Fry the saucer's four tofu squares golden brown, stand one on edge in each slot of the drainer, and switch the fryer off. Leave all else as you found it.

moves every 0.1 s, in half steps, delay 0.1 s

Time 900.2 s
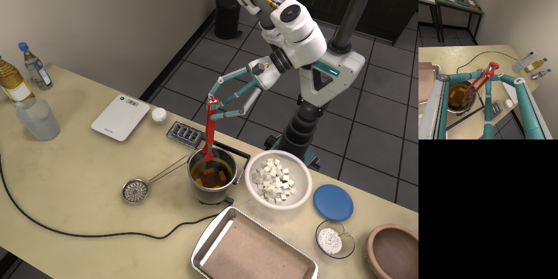C555 R508662385423560477472500596010t500474699i504502698m496503699e534628485

hold
hold
hold
hold
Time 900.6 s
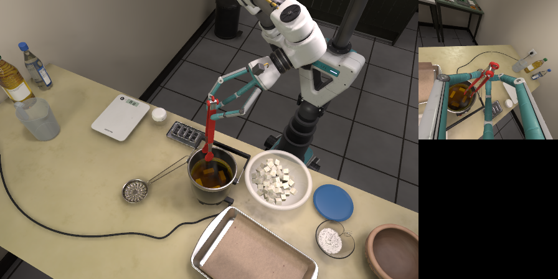C555 R508662385423560477472500596010t500474699i504502698m496503699e534628485

hold
hold
hold
hold
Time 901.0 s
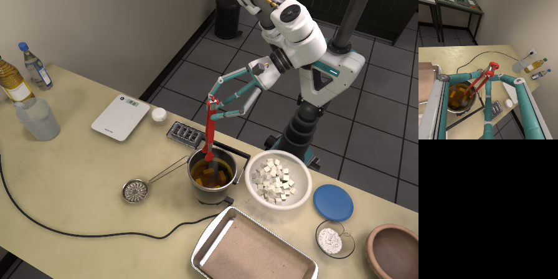C555 R508662385423560477472500596010t500474699i504502698m496503699e534628485

hold
hold
hold
hold
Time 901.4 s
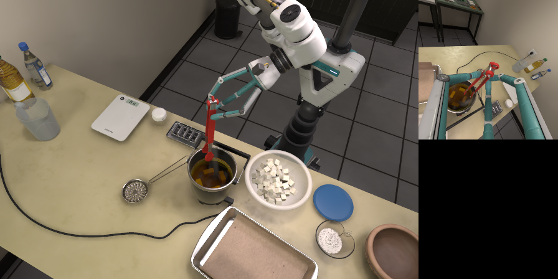C555 R508662385423560477472500596010t500474699i504502698m496503699e534628485

hold
hold
hold
hold
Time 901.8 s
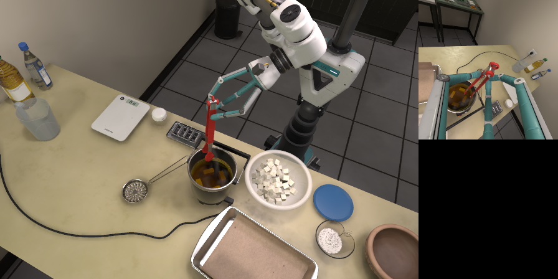C555 R508662385423560477472500596010t500474699i504502698m496503699e534628485

hold
hold
hold
hold
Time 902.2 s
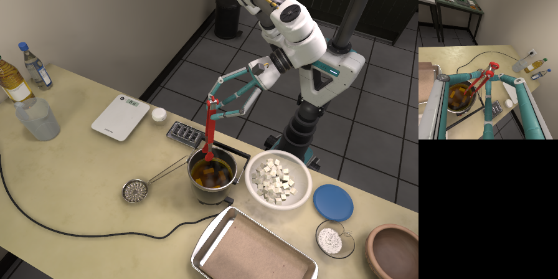C555 R508662385423560477472500596010t500474699i504502698m496503699e534628485

hold
hold
hold
hold
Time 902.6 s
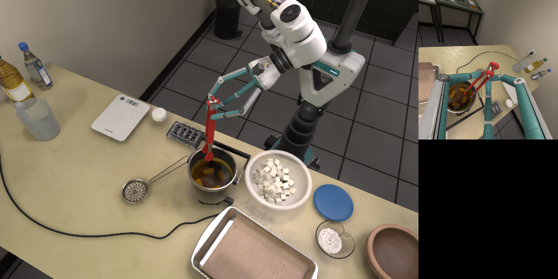C555 R508662385423560477472500596010t500474699i504502698m496503699e534628485

hold
hold
hold
hold
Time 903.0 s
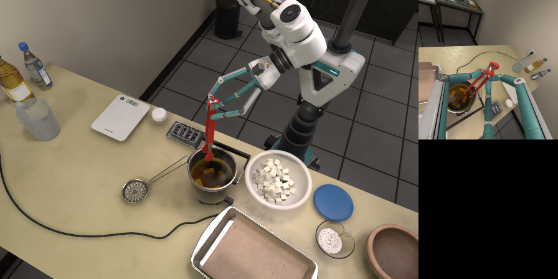C555 R508662385423560477472500596010t500474699i504502698m496503699e534628485

hold
hold
hold
hold
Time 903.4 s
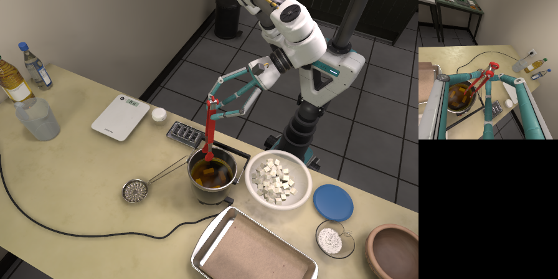C555 R508662385423560477472500596010t500474699i504502698m496503699e534628485

hold
hold
hold
hold
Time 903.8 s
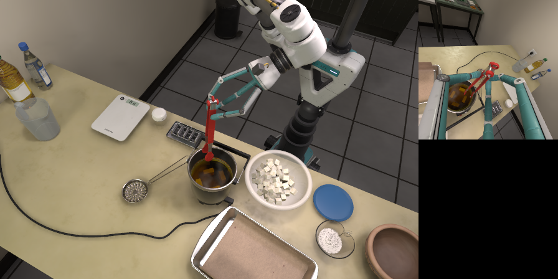C555 R508662385423560477472500596010t500474699i504502698m496503699e534628485

hold
hold
hold
hold
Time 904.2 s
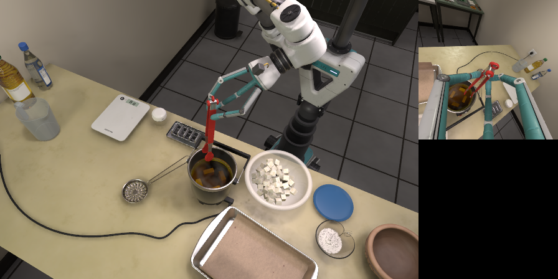C555 R508662385423560477472500596010t500474699i504502698m496503699e534628485

hold
hold
hold
hold
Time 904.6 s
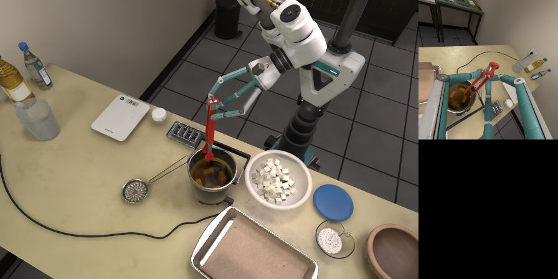C555 R508662385423560477472500596010t500474699i504502698m496503699e534628485

hold
hold
hold
hold
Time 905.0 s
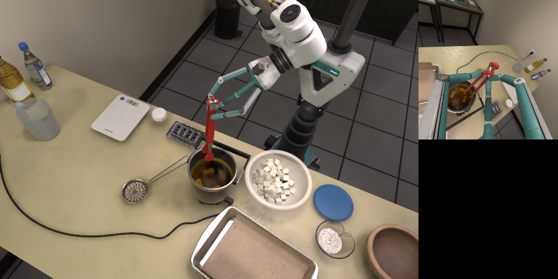C555 R508662385423560477472500596010t500474699i504502698m496503699e534628485

hold
hold
hold
hold
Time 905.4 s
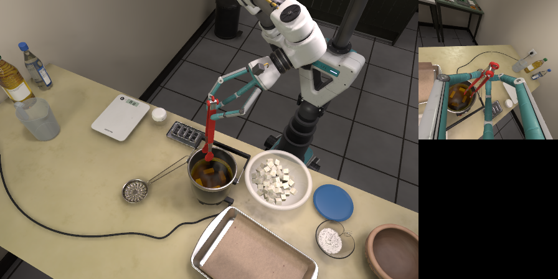C555 R508662385423560477472500596010t500474699i504502698m496503699e534628485

hold
hold
hold
hold
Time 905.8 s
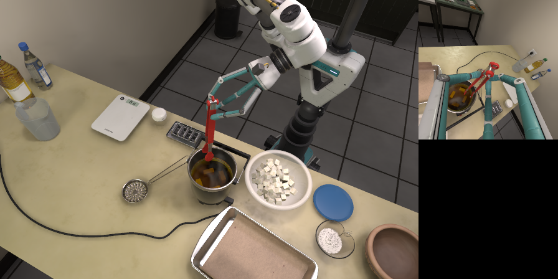C555 R508662385423560477472500596010t500474699i504502698m496503699e534628485

hold
hold
hold
hold
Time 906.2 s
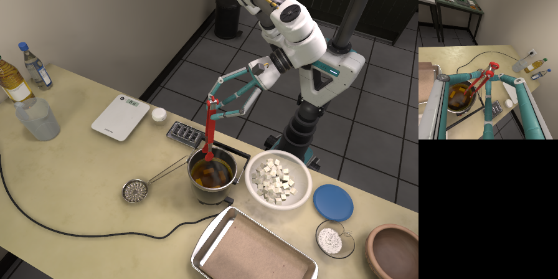C555 R508662385423560477472500596010t500474699i504502698m496503699e534628485

hold
hold
hold
hold
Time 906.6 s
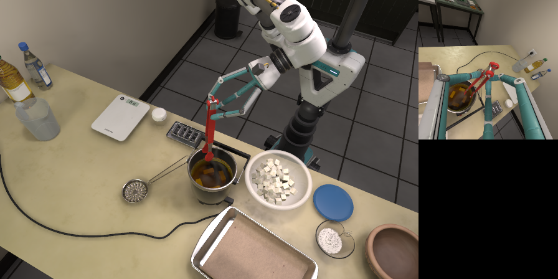C555 R508662385423560477472500596010t500474699i504502698m496503699e534628485

hold
hold
hold
hold
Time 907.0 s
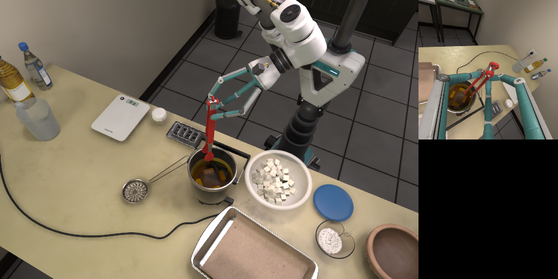C555 R508662385423560477472500596010t500474699i504502698m496503699e534628485

hold
hold
hold
hold
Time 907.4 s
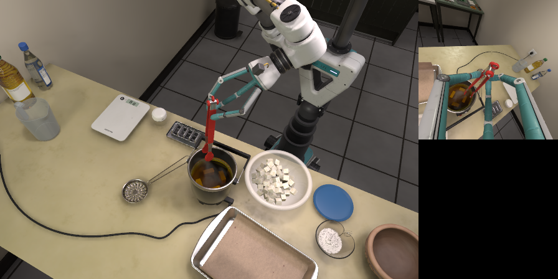C555 R508662385423560477472500596010t500474699i504502698m496503699e534628485

hold
hold
hold
hold
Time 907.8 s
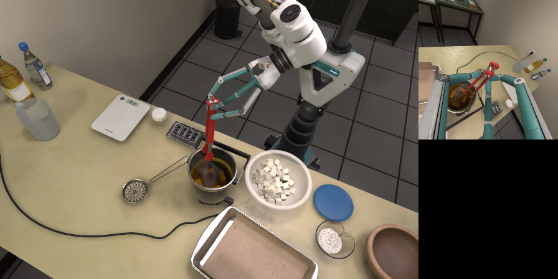C555 R508662385423560477472500596010t500474699i504502698m496503699e534628485

hold
hold
hold
hold
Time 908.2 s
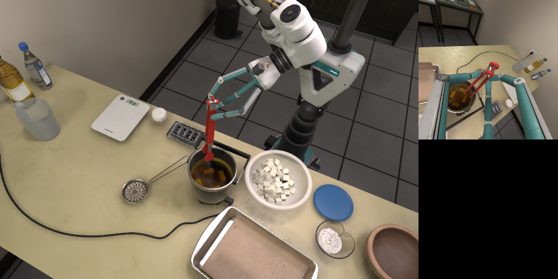C555 R508662385423560477472500596010t500474699i504502698m496503699e534628485

hold
hold
hold
hold
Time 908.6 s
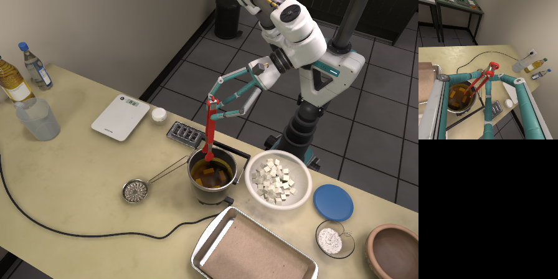C555 R508662385423560477472500596010t500474699i504502698m496503699e534628485

hold
hold
hold
hold
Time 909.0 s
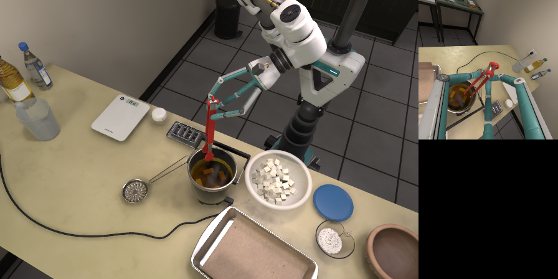C555 R508662385423560477472500596010t500474699i504502698m496503699e534628485

hold
hold
hold
hold
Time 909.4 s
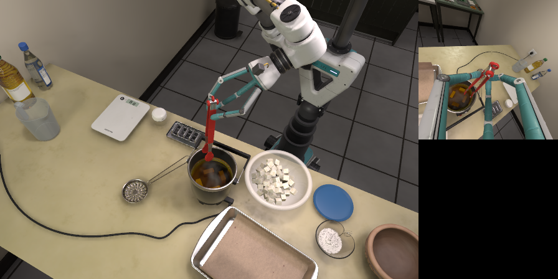C555 R508662385423560477472500596010t500474699i504502698m496503699e534628485

hold
hold
hold
hold
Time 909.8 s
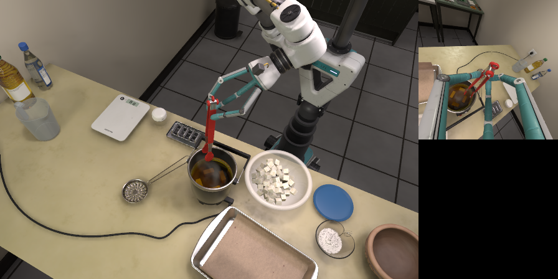C555 R508662385423560477472500596010t500474699i504502698m496503699e534628485

hold
hold
hold
hold
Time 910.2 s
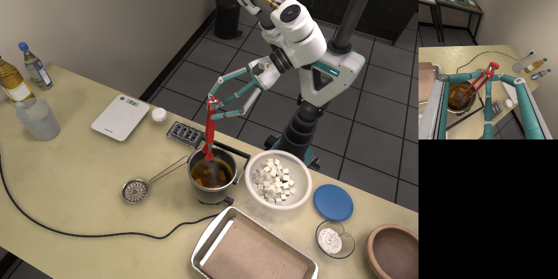C555 R508662385423560477472500596010t500474699i504502698m496503699e534628485

hold
hold
hold
hold
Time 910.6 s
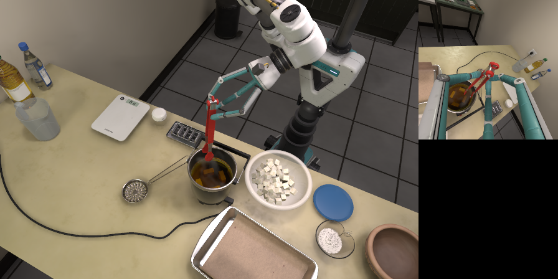C555 R508662385423560477472500596010t500474699i504502698m496503699e534628485

hold
hold
hold
hold
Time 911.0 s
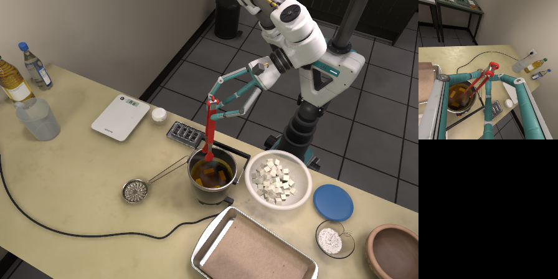C555 R508662385423560477472500596010t500474699i504502698m496503699e534628485

hold
hold
hold
hold
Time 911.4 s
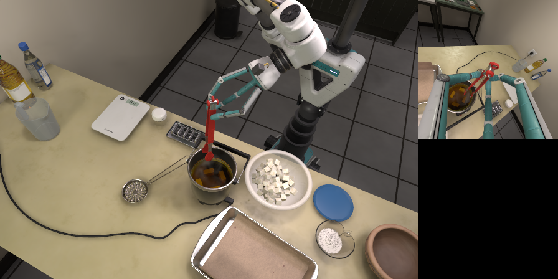C555 R508662385423560477472500596010t500474699i504502698m496503699e534628485

hold
hold
hold
hold
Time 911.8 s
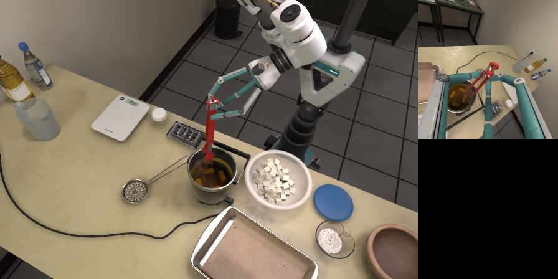C555 R508662385423560477472500596010t500474699i504502698m496503699e534628485

hold
hold
hold
hold
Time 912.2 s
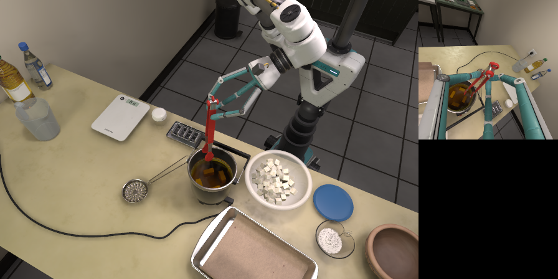C555 R508662385423560477472500596010t500474699i504502698m496503699e534628485

hold
hold
hold
hold
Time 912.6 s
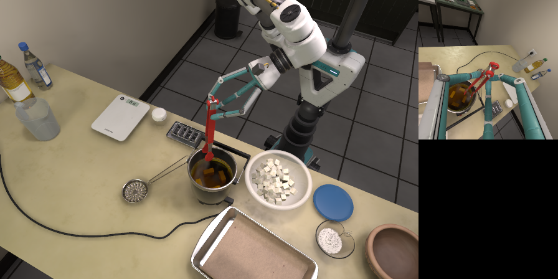C555 R508662385423560477472500596010t500474699i504502698m496503699e534628485

hold
hold
hold
hold
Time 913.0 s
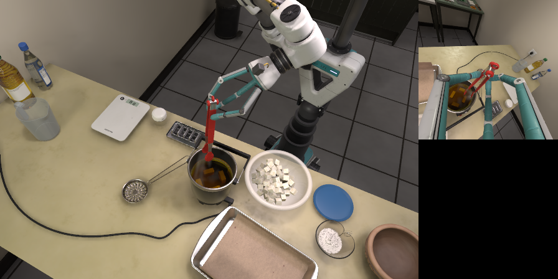C555 R508662385423560477472500596010t500474699i504502698m496503699e534628485

hold
hold
hold
hold
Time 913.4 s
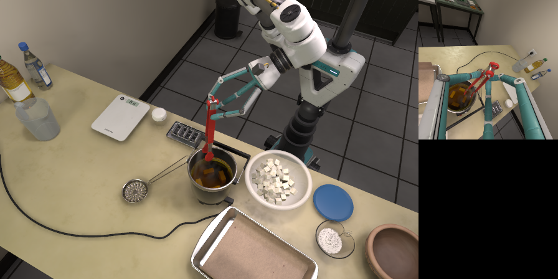C555 R508662385423560477472500596010t500474699i504502698m496503699e534628485

hold
hold
hold
hold
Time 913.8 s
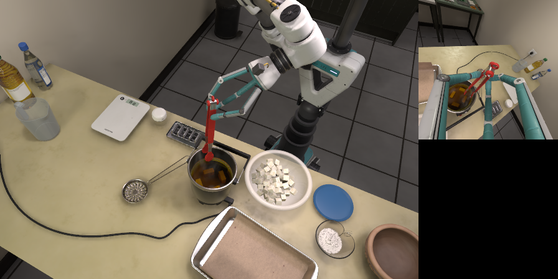C555 R508662385423560477472500596010t500474699i504502698m496503699e534628485

hold
hold
hold
hold
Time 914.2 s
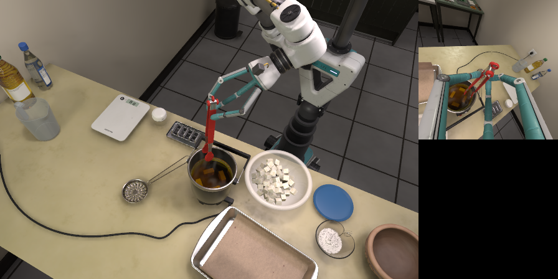C555 R508662385423560477472500596010t500474699i504502698m496503699e534628485

hold
hold
hold
hold
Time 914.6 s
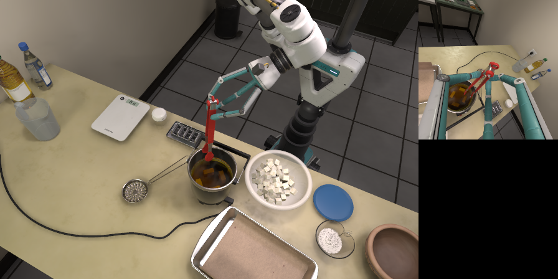C555 R508662385423560477472500596010t500474699i504502698m496503699e534628485

hold
hold
hold
hold
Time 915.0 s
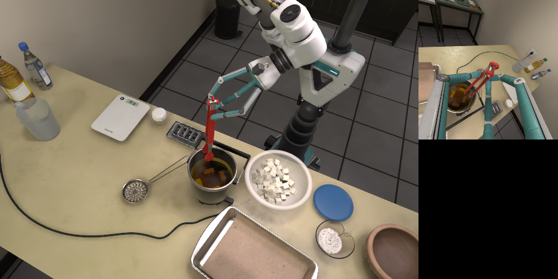C555 R508662385423560477472500596010t500474699i504502698m496503699e534628485

hold
hold
hold
hold
